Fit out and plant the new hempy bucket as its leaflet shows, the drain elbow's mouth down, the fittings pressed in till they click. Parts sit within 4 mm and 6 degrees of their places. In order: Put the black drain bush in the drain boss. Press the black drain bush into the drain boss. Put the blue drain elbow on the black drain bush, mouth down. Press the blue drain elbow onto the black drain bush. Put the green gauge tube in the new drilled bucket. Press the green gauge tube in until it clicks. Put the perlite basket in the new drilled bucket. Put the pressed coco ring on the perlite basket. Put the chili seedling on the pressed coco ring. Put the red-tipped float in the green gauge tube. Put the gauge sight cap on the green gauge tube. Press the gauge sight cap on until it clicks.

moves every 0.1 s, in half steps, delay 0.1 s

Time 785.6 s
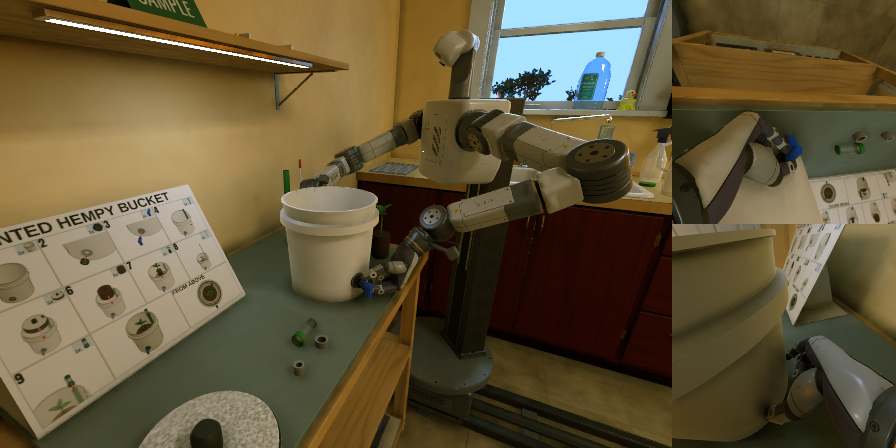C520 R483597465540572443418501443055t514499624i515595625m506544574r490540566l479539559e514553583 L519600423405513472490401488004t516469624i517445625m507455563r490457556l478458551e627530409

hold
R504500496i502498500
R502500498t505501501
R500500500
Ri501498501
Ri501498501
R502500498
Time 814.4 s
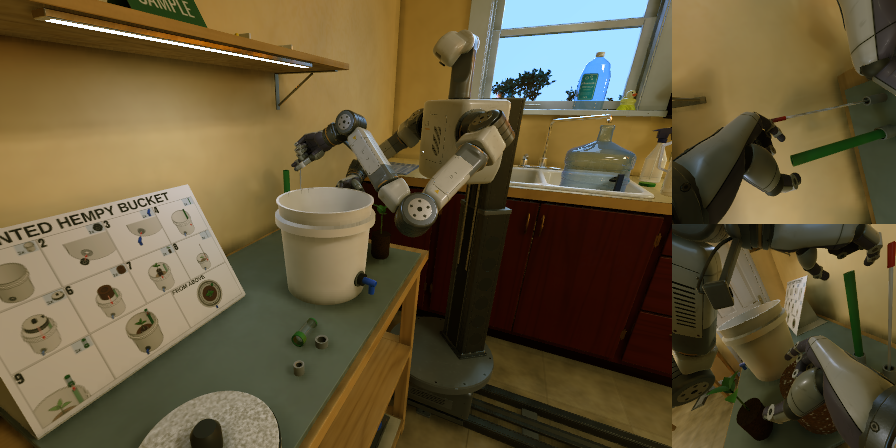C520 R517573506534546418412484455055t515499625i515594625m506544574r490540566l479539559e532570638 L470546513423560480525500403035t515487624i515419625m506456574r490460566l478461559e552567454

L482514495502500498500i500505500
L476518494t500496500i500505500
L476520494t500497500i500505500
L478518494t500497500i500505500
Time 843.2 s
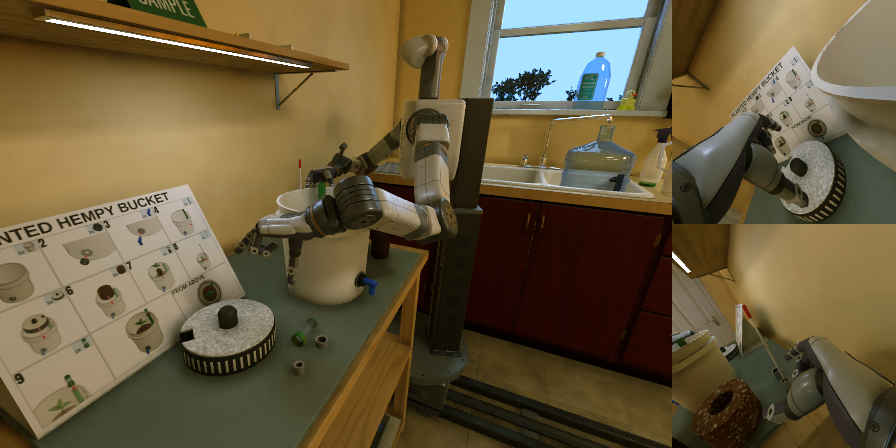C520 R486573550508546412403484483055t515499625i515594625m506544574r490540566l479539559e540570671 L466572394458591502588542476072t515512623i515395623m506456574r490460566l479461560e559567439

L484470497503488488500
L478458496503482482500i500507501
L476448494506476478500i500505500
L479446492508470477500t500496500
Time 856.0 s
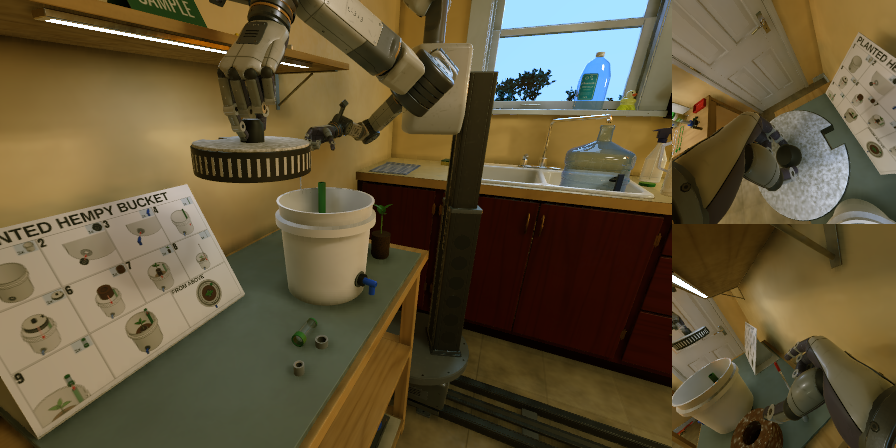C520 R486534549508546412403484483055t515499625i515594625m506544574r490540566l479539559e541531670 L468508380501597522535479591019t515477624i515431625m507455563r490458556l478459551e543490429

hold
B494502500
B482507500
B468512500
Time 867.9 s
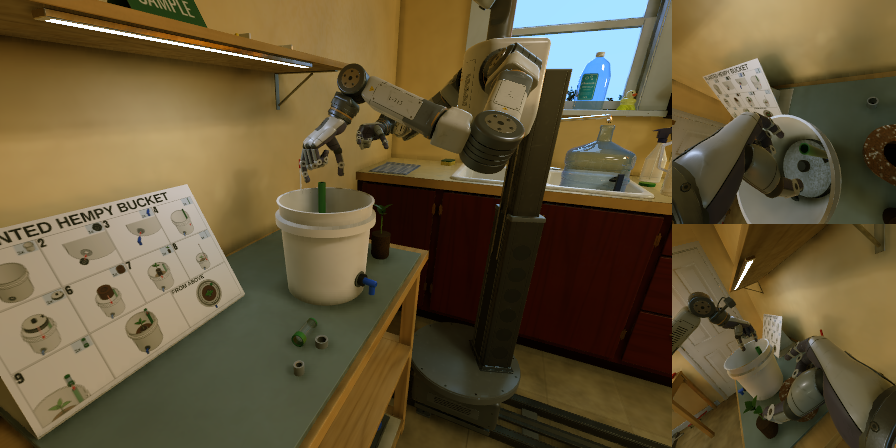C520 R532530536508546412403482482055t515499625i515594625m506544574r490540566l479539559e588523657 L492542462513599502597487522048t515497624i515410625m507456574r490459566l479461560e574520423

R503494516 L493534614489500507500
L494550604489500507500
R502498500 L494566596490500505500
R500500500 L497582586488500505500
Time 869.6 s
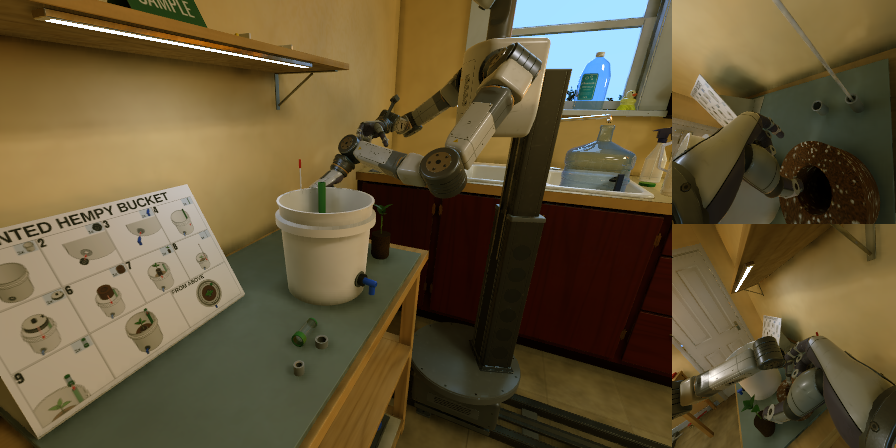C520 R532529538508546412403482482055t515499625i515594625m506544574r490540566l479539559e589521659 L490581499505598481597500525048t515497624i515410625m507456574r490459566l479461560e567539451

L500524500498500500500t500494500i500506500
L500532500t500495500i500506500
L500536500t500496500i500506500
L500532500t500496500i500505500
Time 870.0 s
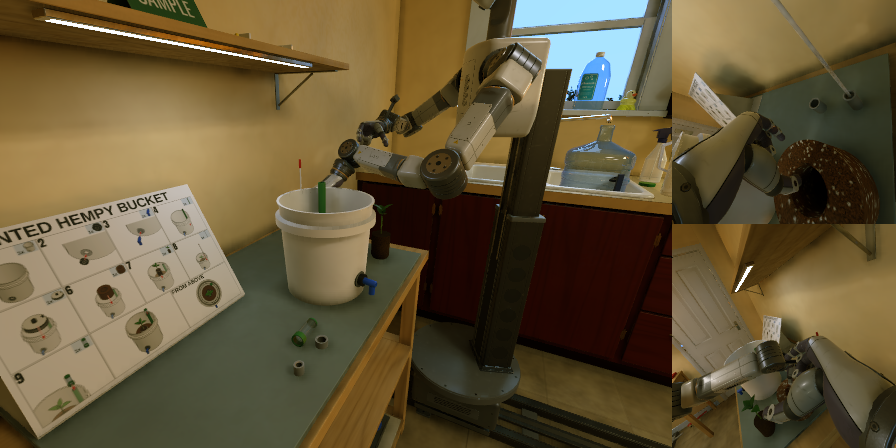C520 R532529538508546412403482482055t515499625i515594625m506544574r490540566l479539559e589521659 L490586499505598480597500525038t515490624i515417625m507456574r490459566l479461560e567541452

L500526500t500496500i500505500
L500518500t500496500i500505500
L500510500t500496500
L500504500t500496500i500504500
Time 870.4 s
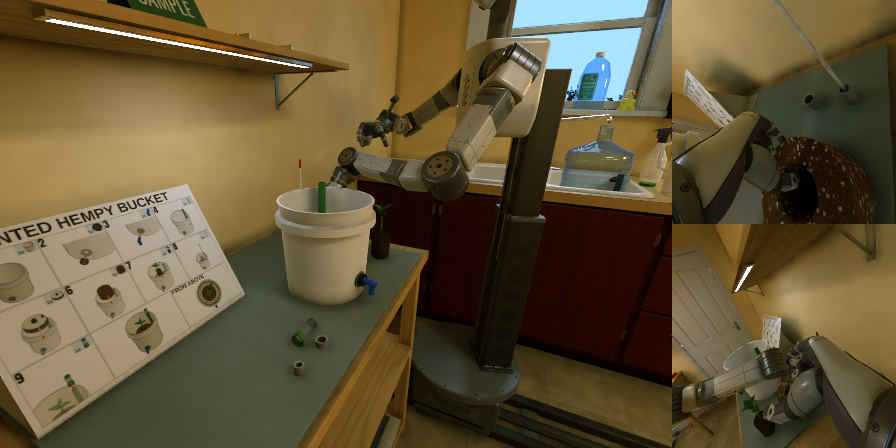C520 R532529538508546412403482482055t515499625i515594625m506544574r490540566l479539559e589521659 L490591499505598480597500525029t515485624i515425625m507456574r490459566l479461560e569542453

Lt500496500i500504500
Lt500496500i500504500
L500500500t500496500i500504500
Lt500496500i500504500
Lt500496500i500499500
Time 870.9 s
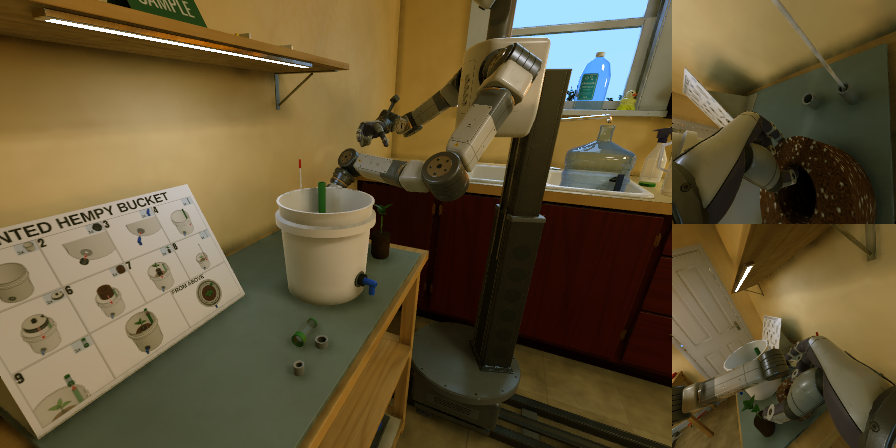C520 R532529538508546412403482482055t515499625i515594625m506544574r490540566l479539559e589521659 L490592499505598480597500525021t515478624i515429625m507456574r490459566l479461560e569542453

Lt500495499i500505499m500500499
Lt501489498i501512497m500500497r500500497l500500498
Lt501484496i502518495l501500497
Lm500500497
Lt501483496i502517496m500500497r500500497l501499498
Lm500500497l500500498
L500496500m500500497r500500497l500500498
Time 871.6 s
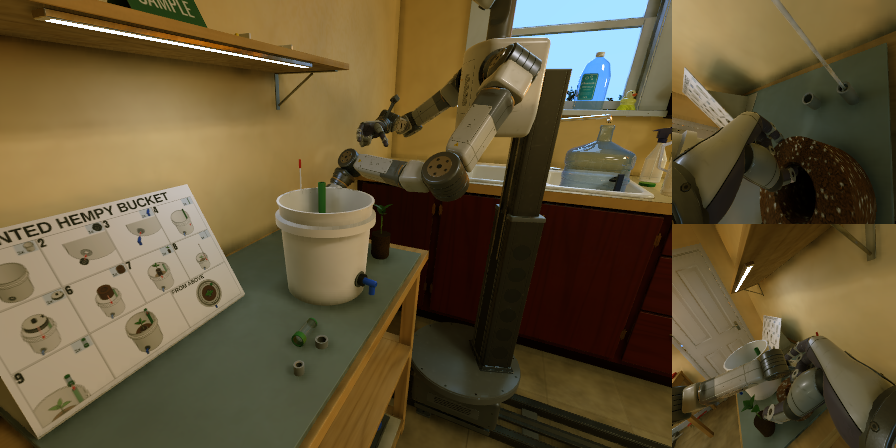C520 R532529538508546412403482482055t515499625i515594625m506544574r490540566l479539559e589521659 L490592499505598480597500525019t515477624i515431625m507456570r490459562l479460556e569542453

L500490500m500500497r500500497l500500498
L500472500e491490491
L498450502502502500500m500500497r500499497l500499498e487484489
L496426502502504500500e483478485
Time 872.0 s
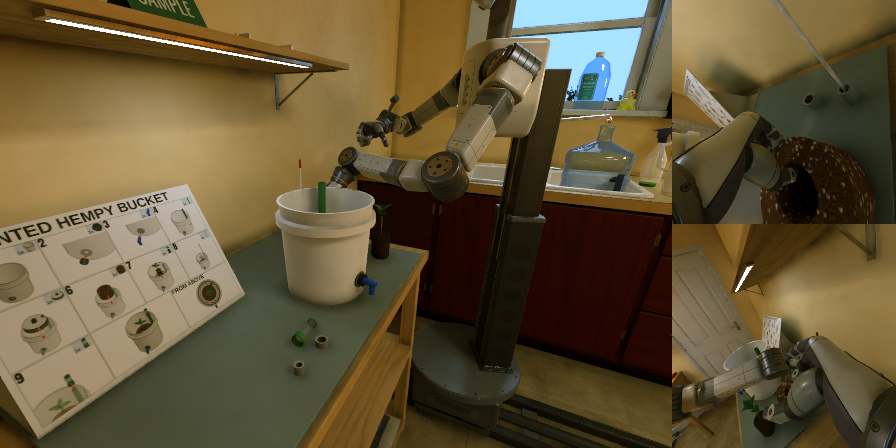C520 R532529538508546412403482482055t515499625i515594625m506544574r490540566l479539559e589522659 L490588499505598480597500525019t515478624i515432625m507456566r490459559l479460554e567540452

L494406502502508500500
L492390499502512502500m500499498r499499499l500499498
L488382497504514502500
L489380491504514500500
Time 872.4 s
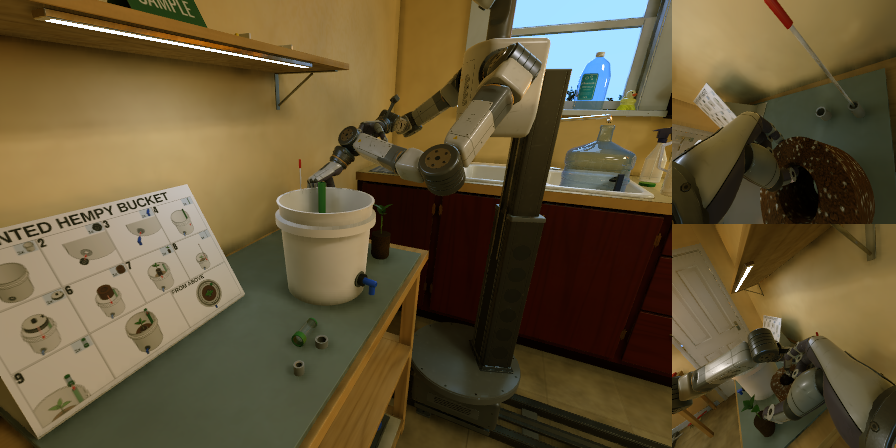C520 R532529538508546412403482482055t515499625i515594625m506544574r490540566l479539559e589522659 L489572500502598482598501519019t515478624i515432625m507456564r490458557l478459552e564536449

L489382485504514500500e472454476
L488382475502514502500
L489386467502514502500
L489390457502514500500
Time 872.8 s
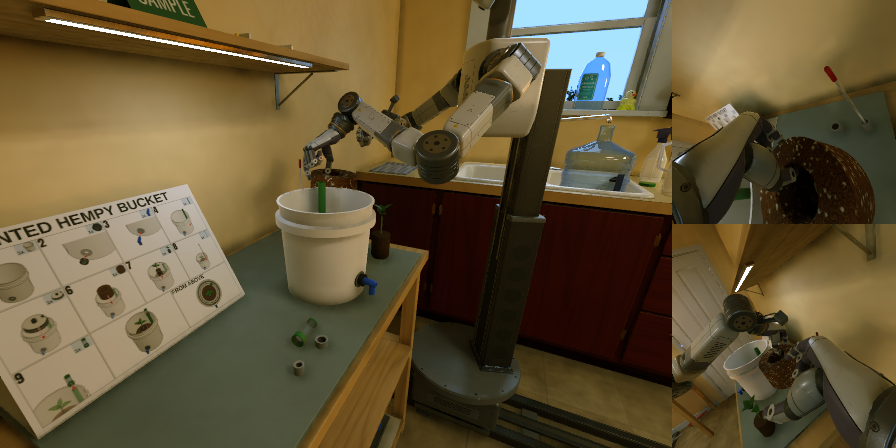C520 R532529538508546412403482482055t515499625i515594625m506544574r490540566l479539559e589522659 L486545496498599484600503508020t515478624i515432625m507455563r490458556l478458551e558525442

L490394447502514500500
L491400435500512502500
L492412423500510502500
L493426411
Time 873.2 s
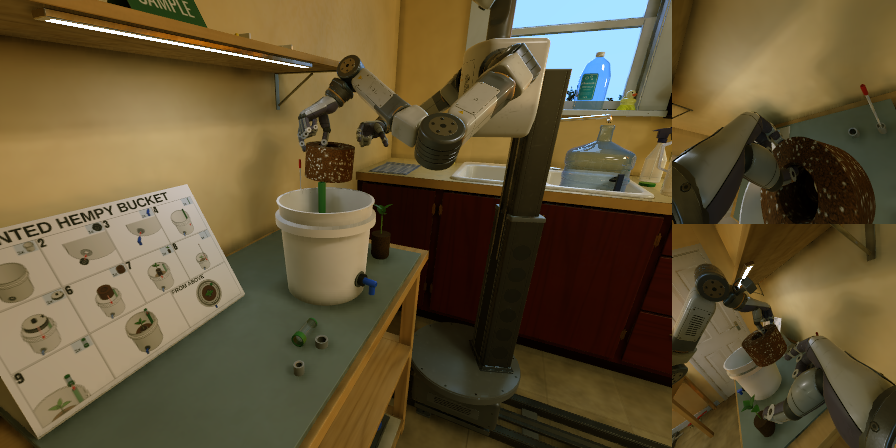C520 R532529538508546412403482482055t515499625i515594625m506544574r490540566l479539559e589522659 L484524484495599485600505499020t515478624i515432625m507455563r490458556l478458551e558516434

L494442399498502500500
L495464391496498500500t499482496r500499499e534464447
L495486387496492498500e542470447
L497512391496486496500
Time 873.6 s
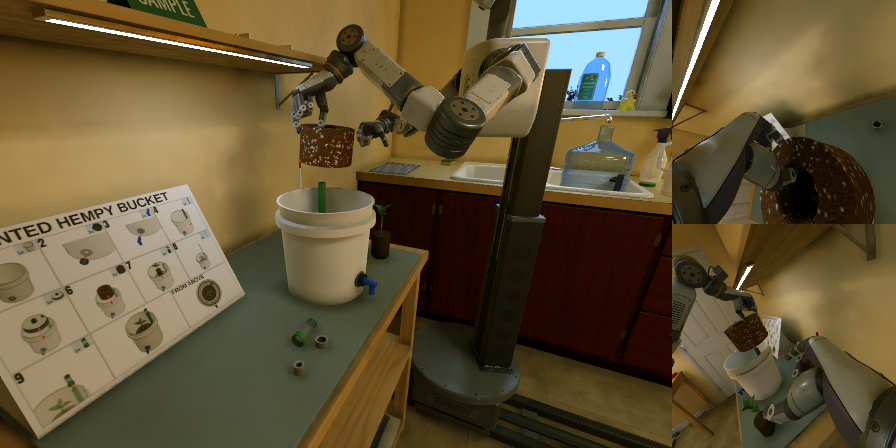C520 R532529538508546412403482482055t515499625i515594625m506544574r490540566l479539559e589521659 L482514463495598483600505498020t515478624i515432625m507455563r490457556l478458551e565509424

L498532402496482496500
L501546418497480494500
L501548438498480494500
L501540462498484496500
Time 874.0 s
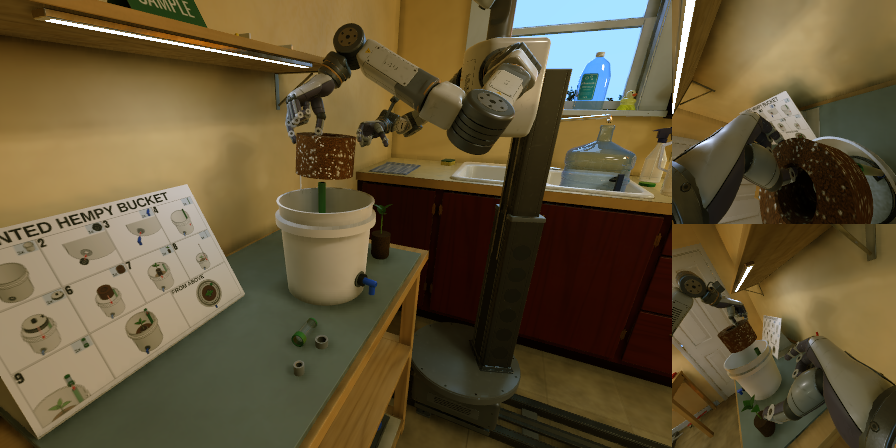C520 R532529538508546412403482482055t515499625i515594625m506544574r490540566l479539559e589521659 L482521444501598481599501511020t514478624i515432625m507455563r490457556l478458551e572508418

L500526480498490498500
L501510492
L500502498498498498500
hold
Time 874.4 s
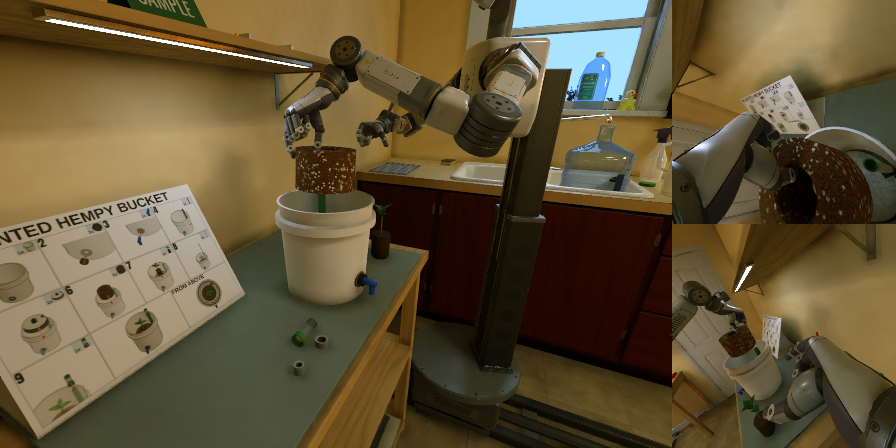C520 R532529538508546412403482482055t515499625i515594625m506544574r490540566l479539559e589521659 L482526440503598481599500517020t514478624i515432625m507455563r490457556l478458551e573509418

hold
hold
L500502498502500498500
L500508496
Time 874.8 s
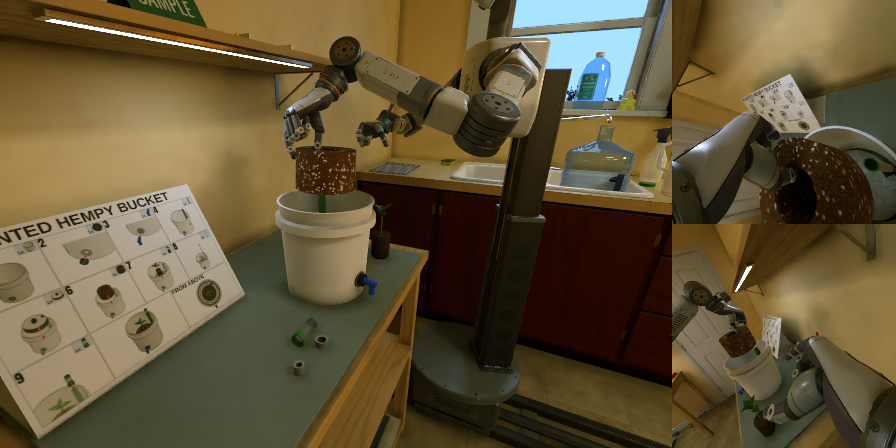C520 R532529538508546412403482482055t515499625i515594625m506544574r490540566l479539559e589521659 L482526440504598480598500517020t514478624i515432625m507455563r490457556l478458551e573509418

L501524492502500496500
L501544492504500496500
L500568494504500496500
L500584496
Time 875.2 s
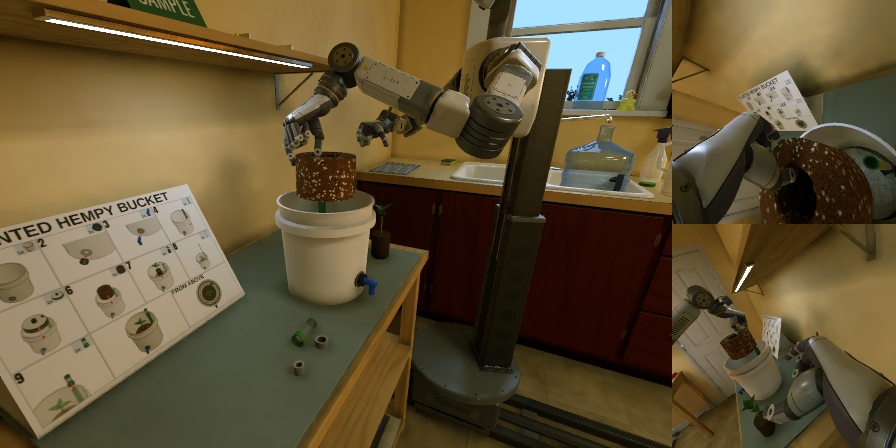C520 R532529538508546412403482482055t515499625i515594625m506544574r490540566l479539559e589521659 L482533438505598483598498517020t514478624i515432625m507455563r490457556l478458551e575511418

L502596498500500498500
L502596500
L500594502
L500586504
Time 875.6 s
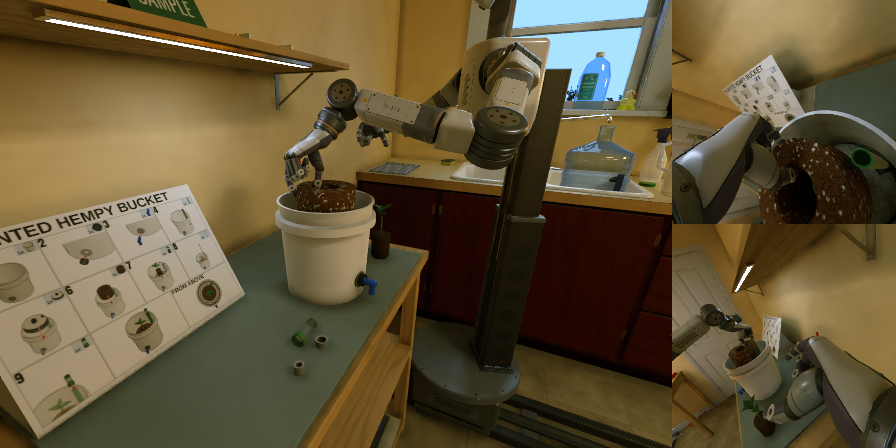C520 R532529538508546412403482482055t515499625i515594625m506544574r490540566l479539559e589521659 L482552438506598483598497517020t514478624i515432625m507455563r490457556l478458551e579518419

L500574506
L499560510
L499546510
L500536506e500508504
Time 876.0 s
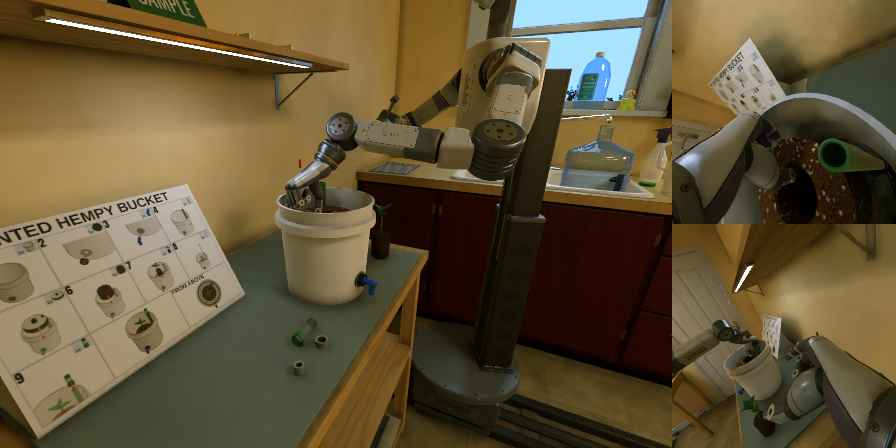C520 R532529538508546412403482482055t515499625i515594625m506544574r490540566l479539559e589521659 L482567439506598483598497517020t514478624i515432625m507455563r490457556l478458551e581523421

L500530504
L500526502
L500526502
L502526500
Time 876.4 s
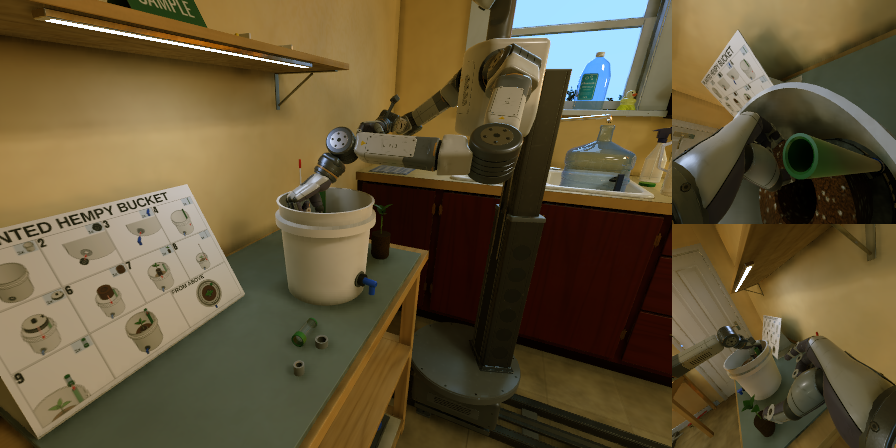C520 R532529538508546412403482482055t515499625i515594625m506544574r490540566l479539559e589522659 L482574440506598483598497517020t514478624i515432625m507455563r490457556l478458551e581524422

L502522500
L502518500
L500514500
L500506500
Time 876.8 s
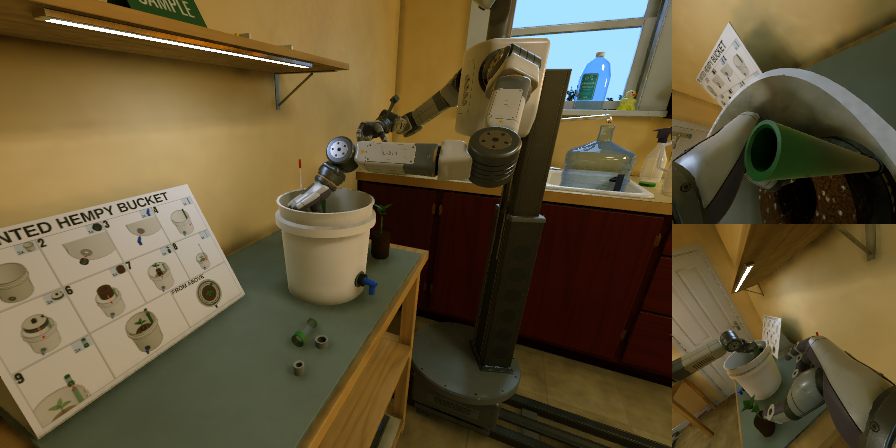C520 R532529538508546412403482482055t515499625i515594625m506544574r490540566l479539559e589522659 L482579440506598483598497517020t514478624i515432625m507455563r490457556l478458551e581526423

L500500502
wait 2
L500498500
L500500500t501486497i502512497
Lt501495499i501504499
Lt500501500i500499500
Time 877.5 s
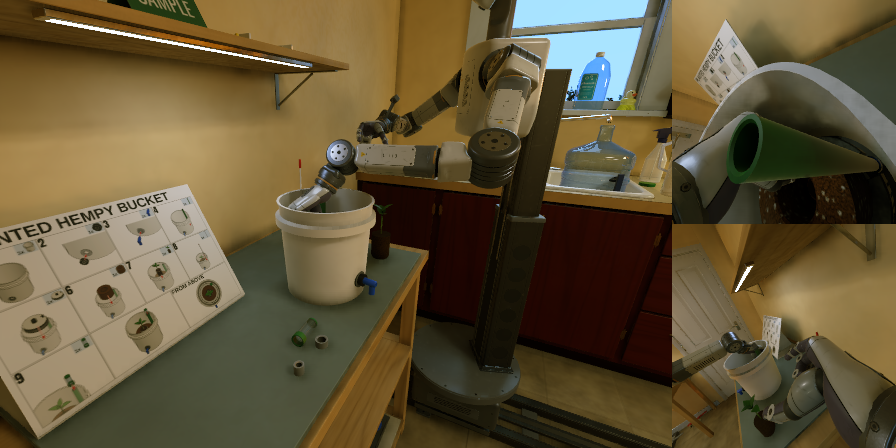C520 R532529538508546412403482482055t515499625i515594625m506544574r490540566l479539559e589522659 L482579440506598483598497517021t514479624i515431625m507455563r490457556l478458551e581526423

Lt500503500i500497500
Lt500505500i500495500
Lt500509500i500489500m500501505r500502504l500502504
Lt501506500i500491500m500502507r500501504l500501503
Lt501503500i500495500m500502508r500502507l501502506
